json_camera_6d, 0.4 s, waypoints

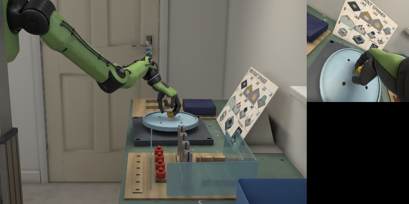R 63 39 1856, -3 96 28, 97 9 -21, 35, tips 16 24 124, 23 70 125, 8 79 127, -10 40 66. Base. Camera 627, 1 -96 -27
{"arm": {"position": [0.063, 0.039, 1.856], "rotation": [0.223, -0.270, 0.937, 0.974, 0.089, -0.206], "gripper": 0.035, "thumb": [0.016, 0.024, 0.124], "index": [0.023, 0.070, 0.125], "middle": [0.008, 0.079, 0.127], "ring": [-0.010, 0.040, 0.066]}, "base": [0.000, 0.000, 0.000]}

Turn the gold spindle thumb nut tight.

{"arm": {"position": [0.057, 0.048, 1.829], "rotation": [0.265, -0.245, 0.933, 0.964, 0.062, -0.258], "gripper": 0.030, "thumb": [0.016, 0.023, 0.124], "index": [0.023, 0.070, 0.125], "middle": [0.006, 0.065, 0.124], "ring": [-0.010, 0.040, 0.066]}, "base": [0.000, 0.000, 0.000]}
